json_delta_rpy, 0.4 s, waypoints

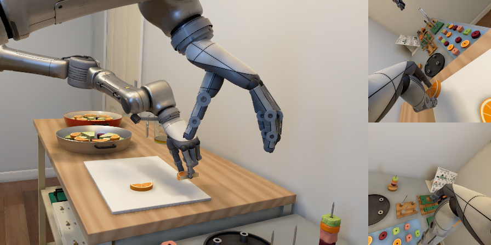R 502 -663 272, 0 0 -100, 71 -71 0, 104, tips 9 -10 133, 25 112 135, 7 113 135, -11 113 131. L 645 -302 77, 26 2 -97, -10 99 0, 16, tips 15 -28 134, 17 -72 136, 7 -47 76, -11 -44 67. Base. Camera 187 -1065 385, 49 85 -19, 87 -49 7

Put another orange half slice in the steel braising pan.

{"right": {"position": {"x": 0.1, "y": 0.6, "z": 0.2}}, "left": {"position": {"x": -12.5, "y": 94.5, "z": 30.8}, "rotation": {"roll": 0.3, "pitch": 0.3, "yaw": -0.7}, "grip": 0.01, "thumb": {"thumb_x": 0.0, "thumb_y": -9.0, "thumb_z": -2.0}, "index": {"index_x": 1.0, "index_y": 8.3, "index_z": -2.0}, "middle": {"middle_x": 0.1, "middle_y": 0.0, "middle_z": -5.1}, "ring": {"ring_x": 0.0, "ring_y": -0.5, "ring_z": -4.0}}, "base": {"forward": -0.1, "left": 0.2, "turn_left": 0.0}}
